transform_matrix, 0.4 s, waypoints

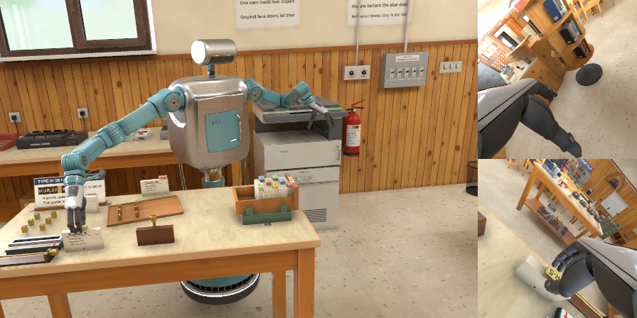R 361 -760 91, 1 0 -100, 86 -51 1, 29, tips 15 25 124, 21 69 125, 4 69 125. L 345 470 220, 0 0 -100, -85 -52 0, 96, tips 15 12 123, 21 -106 124, 4 -106 125. Base. Camera 1546 -966 631, -77 57 -30, 61 79 -5
right matrix: 0.507 0.862 0.008 0.361 0.862 -0.507 -0.002 -0.760 0.003 0.008 -1.000 0.091; gripper: 0.029; thumb: 0.015 0.025 0.124; index: 0.021 0.069 0.125; middle: 0.004 0.069 0.125
left matrix: 0.519 -0.855 0.003 0.345 -0.855 -0.519 0.003 0.470 -0.001 -0.004 -1.000 0.220; gripper: 0.096; thumb: 0.015 0.012 0.123; index: 0.021 -0.106 0.124; middle: 0.004 -0.106 0.125
base: 0.000 0.000 0.000

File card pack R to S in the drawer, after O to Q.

right matrix: 0.507 0.862 0.004 0.361 0.862 -0.507 0.005 -0.760 0.006 0.001 -1.000 0.091; gripper: 0.018; thumb: 0.015 0.031 0.124; index: 0.021 0.062 0.126; middle: 0.004 0.063 0.125
left matrix: 0.519 -0.855 0.003 0.345 -0.855 -0.519 -0.006 0.470 0.007 0.000 -1.000 0.219
